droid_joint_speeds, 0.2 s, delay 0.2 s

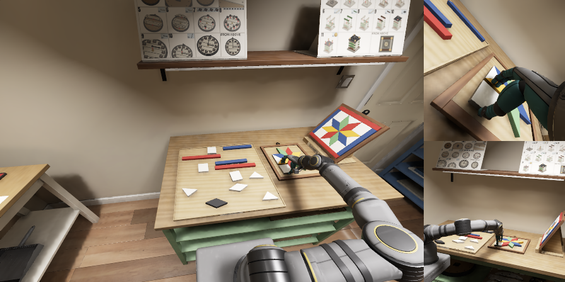R joints 98 69 76 91 -52 34 -23, 479 -327 33, 12 2 -99, 99 1 12, 60, tips 12 3 104, 20 75 105, 5 75 106. Torso joints 512. Base. Camera 24 147 645, 76 -10 -64, -12 -99 0

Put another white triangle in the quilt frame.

[0.01, -0.01, 0.01, 0.00, 0.01, 0.01, -0.01, 0.25, 0.000, 0.000, 0.000, 0.000, 0.000, 0.000, 0.000, 0.000, 0.000, 0.000, 0.000, 0.000, 0.00]
